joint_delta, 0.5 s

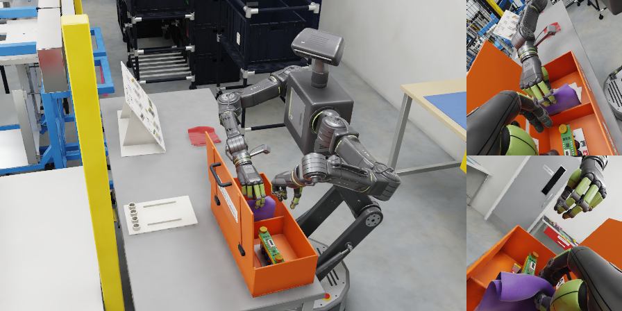R joints 81 -14 -89 72 99 -27 -20, 346 353 147, -4 45 -89, -9 89 45, 2, tips 16 42 122, 24 59 124, 6 59 124, -10 43 56, -22 42 51. L joints 97 99 -70 92 126 -103 -63, 293 491 261, 0 0 -100, -37 93 0, 31, tips 15 -24 125, 24 -69 125, 6 -70 125, -10 -40 67, -22 -39 59. Torso joints 417. Base. Camera 775 1671 1257, -21 -81 -55, -97 23 3

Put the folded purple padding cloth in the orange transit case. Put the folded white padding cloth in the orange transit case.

R482506496502495507488498t502514494i498493497m499492497r500500500l500500500 L500500500500500500500501t500500500i500500500m500500500r500500500l500500500 B500500500
